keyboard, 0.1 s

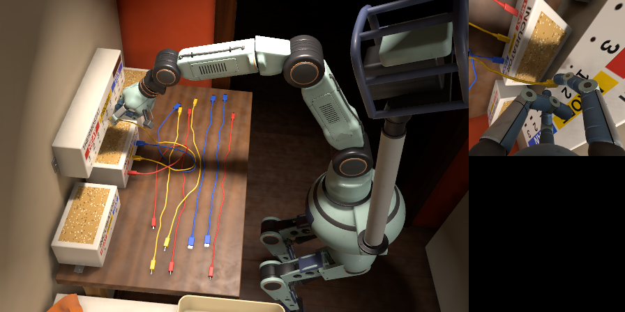R -267 930 957, -59 81 4, -81 -59 6, 31, tips 0 28 103, 19 11 146, -18 10 147. Base. Camera 1129, 5 74 67, 100 -7 0

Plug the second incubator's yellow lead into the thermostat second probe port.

> d4 f2
